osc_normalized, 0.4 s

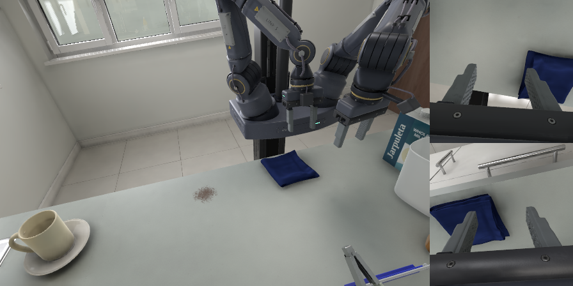R 332 -100 99, 21 -3 -98, 13 99 0, 60. L 481 -50 132, -11 -1 -99, 13 -99 0, 60. Camera 903 -454 497, -82 10 -56, 20 97 -12

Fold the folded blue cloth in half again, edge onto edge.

done
